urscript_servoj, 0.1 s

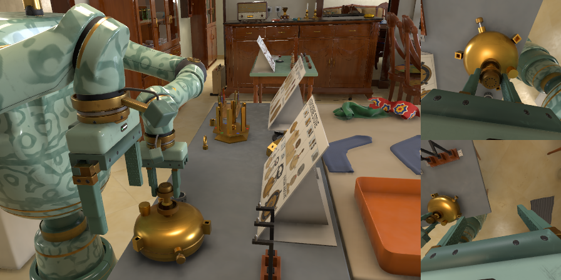R joints 88 75 -67 116 144 -132 91, 391 -370 316, 1 0 -100, -1 -100 0, 110. L joints 80 1 -92 98 109 -109 -138, 350 -70 148, 0 0 -100, -100 0 0, 43. Torso joints 370. Base. Camera 604 -757 571, -18 91 -38, 98 18 -4
servoj([1.5346, 1.3005, -1.1650, 2.0331, 2.5074, -2.3099, 1.5923]) # right
rq_move(0) # right
servoj([1.4037, 0.0205, -1.6127, 1.7063, 1.9105, -1.9013, -2.4095]) # left
rq_move(155) # left
set_torso([0.370])
set_base([0.000, 0.000, 0.0000])

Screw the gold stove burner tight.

servoj([1.5343, 1.3021, -1.1645, 2.0344, 2.5071, -2.3092, 1.5915]) # right
servoj([1.3726, 0.0212, -1.5878, 1.7092, 1.9017, -1.9396, -2.6918]) # left
rq_move(178) # left
set_base([0.000, 0.000, -0.0001])
